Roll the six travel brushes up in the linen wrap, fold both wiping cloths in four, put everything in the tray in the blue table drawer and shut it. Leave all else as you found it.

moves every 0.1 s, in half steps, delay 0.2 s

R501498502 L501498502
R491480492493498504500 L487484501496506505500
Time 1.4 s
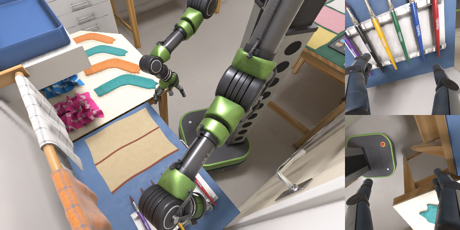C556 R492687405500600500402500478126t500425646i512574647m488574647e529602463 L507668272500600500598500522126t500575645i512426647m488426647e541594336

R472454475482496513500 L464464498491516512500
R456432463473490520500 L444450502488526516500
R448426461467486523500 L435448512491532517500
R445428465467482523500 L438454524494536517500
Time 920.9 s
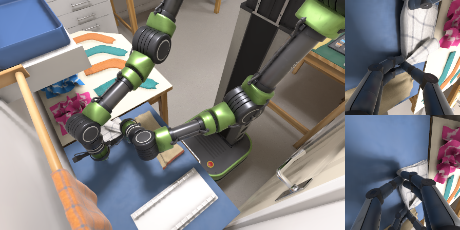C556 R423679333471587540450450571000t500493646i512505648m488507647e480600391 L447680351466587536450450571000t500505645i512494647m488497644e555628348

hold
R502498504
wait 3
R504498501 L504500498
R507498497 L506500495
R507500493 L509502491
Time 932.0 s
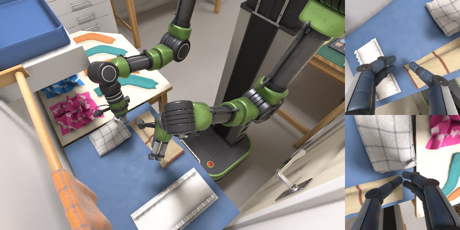C556 R441667363485597521444474579000t500493645i512507646m488506647e499628426 L480652319466591476494523597027t500523645i512478646m488479646e570632352

R471504496507500505500t500510495i500492497m500492496
R471506496508500506500t500512494i500491496m500490496
R471506496507500507500t500505498i500496499m500495499
R472506497505500506500t500500501i500500501m500499500
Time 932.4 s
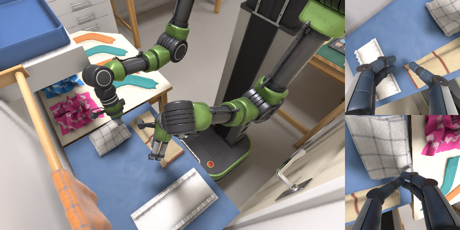C556 R436668362482595525445469577000t500497644i512504645m488503645e495626422 L480652319466591476494523597027t500523645i512478646m488479646e570632352

R472508497505500506500i500500501
R472510497507500505500t500501500i500499500
R474514499505500503500
R472514497505500503500
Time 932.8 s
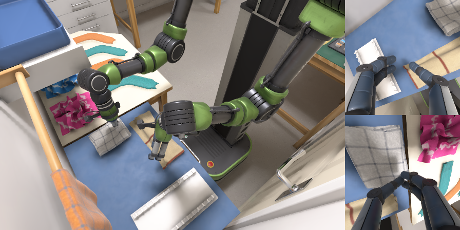C556 R431669362479593529446464576000t500495645i512505647m488504646e493625420 L480652319466591476494523597027t500523645i512478646m488479646e570632352

R475516497505500503500
R477516498505500503500
R478520499504500505500
R484522501
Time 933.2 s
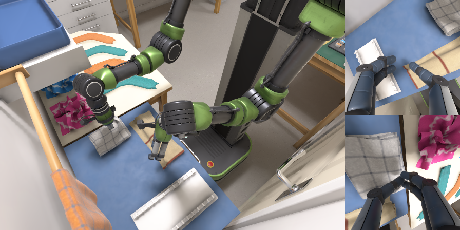C556 R426672361477592532447461575000t500495645i512505647m488504646e490623418 L480652319466591476494523597027t500523645i512478646m488479646e570632352

R492524504
R503524507502500501500
R514522512
R521514515
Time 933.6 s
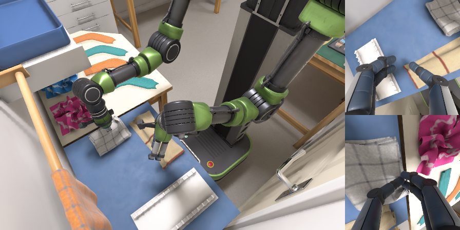C556 R423677361476591534447459574000t500495645i512505647m488504646e489621417 L480652319466591476494523597027t500523645i512478646m488479646e570632352

R526508519
R528502520
R528500520
R528500520
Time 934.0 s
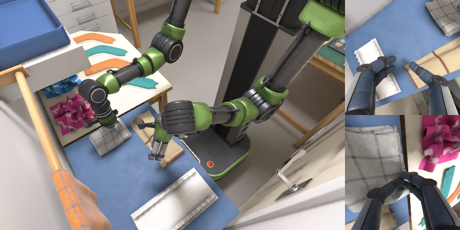C556 R426679364475591534448458574000t500495645i512505647m488504646e491623419 L480652319466591476494523597027t500523645i512478646m488479646e570632352

R528498520t500504498i500497498m500496498
R528498520t500509496i500493497m500492497
R528496520t500512494i500491496m500490496
R529494518
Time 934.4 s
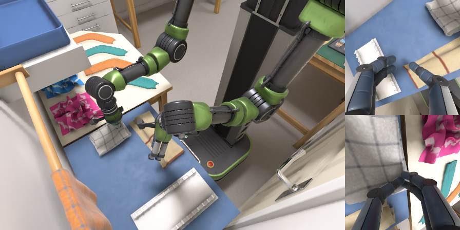C556 R431679367475591534448458574000t500496645i512504646m488504646e496626423 L480652319466591476494523597027t500523645i512478646m488479646e570632352

R528490515
R528488513
R526484509498498499500
R525480503497496498500
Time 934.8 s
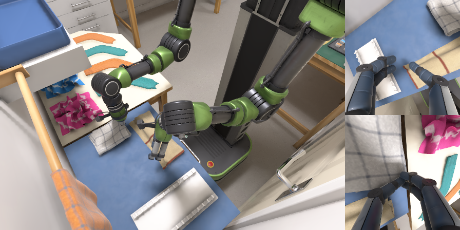C556 R436678370475591534448458574000t500497644i512503646m488503646e500628426 L480652319466591476494523597027t500523645i512478646m488479646e570632352

R522476496494494498500
R521476491492492497500
R519476487492490497500
R518476486491488496500
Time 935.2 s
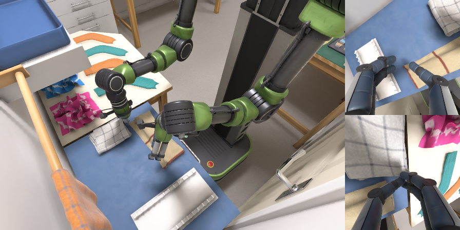C556 R441674370475592530444461573000t500497644i512503646m488503646e503630429 L480652319466591476494523597027t500523645i512478646m488479646e570632352

R516476484491488496500t500504498i500497498m500496498
R515476486491488496500t500500501i500501500m500499500
R516478484491490496500t500499500m500501500
R516478484491490496500m500500499
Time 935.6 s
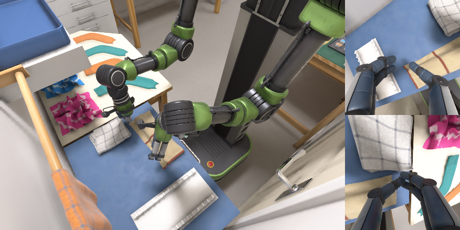C556 R443671367475594524439466571000t500497644i512504646m488503646e503630429 L480652319466591476494523597027t500523645i512478646m488479646e570632352

R516478484491490496500m500499499
R514478488491490496500t500502499i500498499m500498499
R513482489492492497500
R509488494494494498500
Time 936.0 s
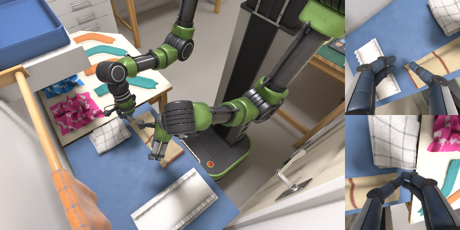C556 R446666364477596516433472569000t500496644i512505646m488504646e504630429 L480652319466591476494523597027t500523645i512478646m488479646e570632352

R507494497i500498500
hold
hold
R502494494500494503500t500501500 L502496494494504501500t500504500i500496500m500495500
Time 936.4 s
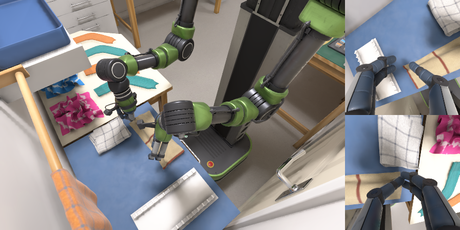C556 R447665363477597513431475568000t500496644i512504646m488504646e504630429 L480652319466591476494523597027t500523645i512478646m488479646e570632352

R504488488498488506500t500495500i500505500m500505500 L504492488492506501500t500507500i500493500m500493500
R506480477495480511500t500483501i500515500m500516501 L505488476485512504500
R509474470493474517500t500476501i500517500m500521501 L506482467481516506500
R509468463492468519500i500520500m500520500 L508480461477520508500
R512466459491464520500t500488500 L509478457475522507500
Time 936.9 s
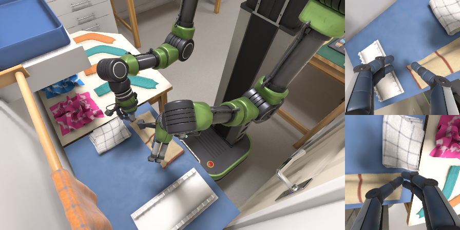C556 R448663361473596510427473563001t500491645i512508646m488508646e504630429 L480651317464589473498528596038t500528646i512473646m488473647e570632352

R510464458489464522500 L507480456474522509500
R511464457491464523500t500498500m500503500 L507480456474522509500
R510464458491464523500 L508480454473522507500
R510464458492462521500 L508476454473522507500
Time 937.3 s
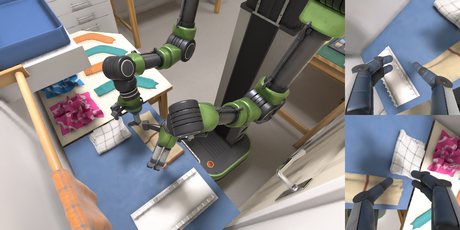C556 R449658353461592498419467549040t500471646i512527646m488527646e506630428 L481647309456583466509542590041t500529646i512472646m488472647e571632351

R510464458492462521500 L508474454473522507500
R510464455494464523500 L507474456474520506500
R510462455496464527500 L507474456473520503500
R510462455497466528500 L504472456473520503500
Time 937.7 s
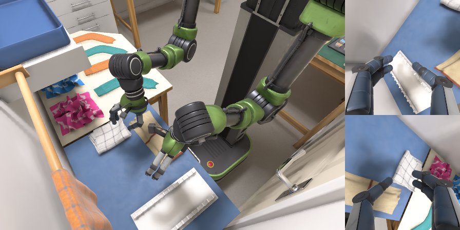C556 R450651345451585482415457531041t500470646i512528646m488528646e507630426 L482643300446574460518557580041t500529646i512472646m488472647e572633351

R510460455502466528500 L504472456474518501500
R508460454504468530500 L503472458474516501500
R509460453507470532500 L503474461474516501500
R508460454508472533500 L502474462476514500500
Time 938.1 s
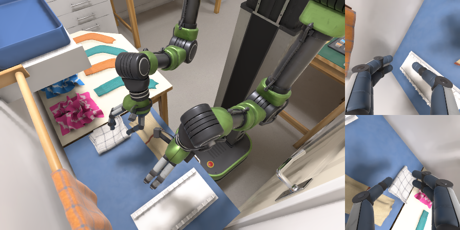C556 R452643335442575468420442511041t500470646i512528646m488528646e508629422 L483638291439565455527571565041t500529646i512472646m488472647e572632349

R508460454511472533500 L502474462476514500500
R508458454511474533500 L501472461476514500500
R508458454510474534500 L501472461476514500500
R508460454508474533500 L501474461476514500500
